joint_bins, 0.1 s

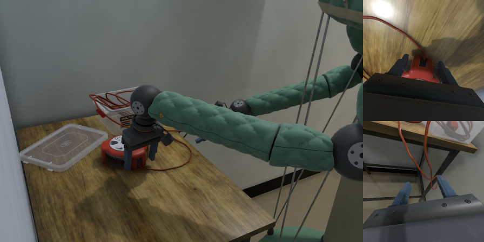R joints -28 -1 7 97 70 -15 77, 492 -269 700, 89 13 -43, 34 -83 45, 66. L joints 16 15 -34 90 26 -83 158, 698 72 792, 12 -17 -98, 82 58 0, 74. Torso joints 945. Camera 657 898 1326, -8 -90 -44, -100 8 3

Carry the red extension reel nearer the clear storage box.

130 128 129 126 125 125 130 154 128 129 128 130 127 128 129 171 128
